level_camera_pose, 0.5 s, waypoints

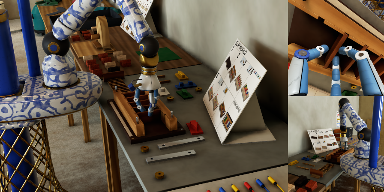R -32 711 1638, -8 100 -1, -27 -2 96, 24, tips 0 -29 147, 15 7 147, -13 7 147. Base. Camera 1638, -2 37 93, 100 7 0
R492678660492600499473498596024t500500500i500500500m500500500 B500500500

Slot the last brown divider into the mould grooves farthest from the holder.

R485667682493600499473499596026t500497500i499501500
